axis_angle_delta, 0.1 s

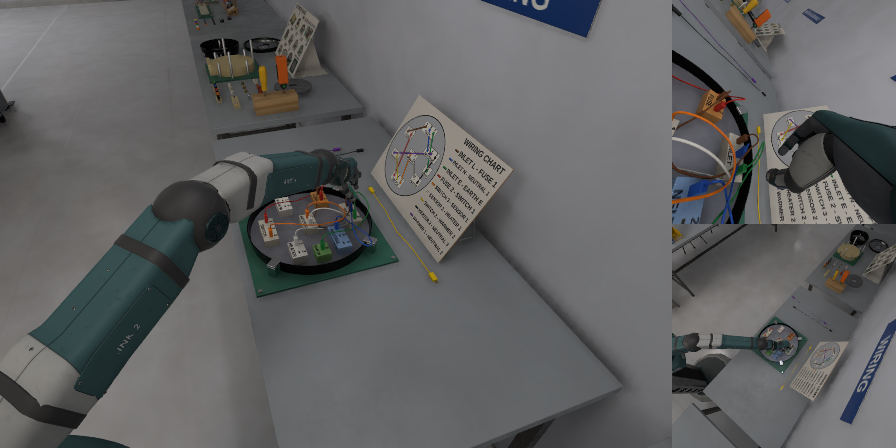R 795 -380 150, 19 -32 -93, 95 -19 26, 14, tips 15 26 124, 15 67 126, 7 43 74. Base. Camera -69 -353 766, 76 2 -65, 2 -100 0

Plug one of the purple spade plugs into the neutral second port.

position: 0.0 0.0 0.0; rotation: -0.72 0.46 -0.52 0.2; gripper: 1.4; thumb: 0.0 0.0 0.0; index: 0.0 0.0 0.0; middle: 0.0 0.0 0.0
base: 0.0 0.0 0.1
